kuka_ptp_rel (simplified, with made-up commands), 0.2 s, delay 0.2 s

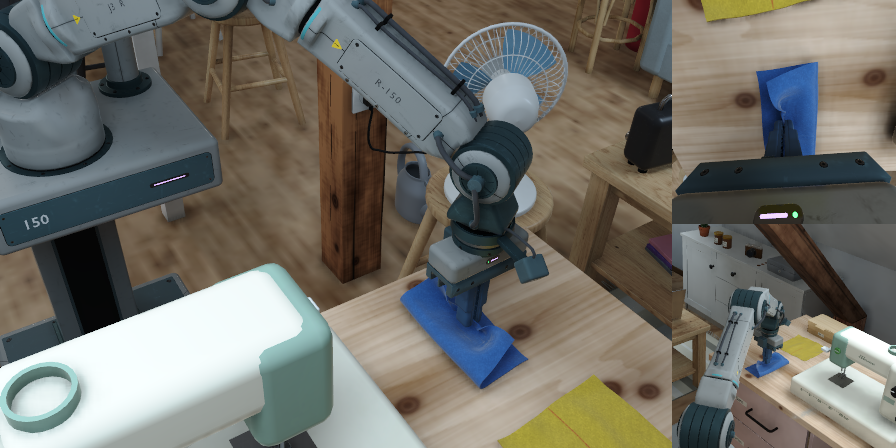R joints -34 59 -3 63 4 58 29, 622 352 791, 0 1 -100, 2 -100 -1, 3. Torso joints 454. Camera 1074 -101 1428, -67 39 -62, 51 86 -1

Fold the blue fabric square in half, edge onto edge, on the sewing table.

PTP_REL {A1 -0.46, A2 1.08, A3 -0.08, A4 -1.44, A5 0.37, A6 0.07, A7 1.58}
GRIP(3.5)
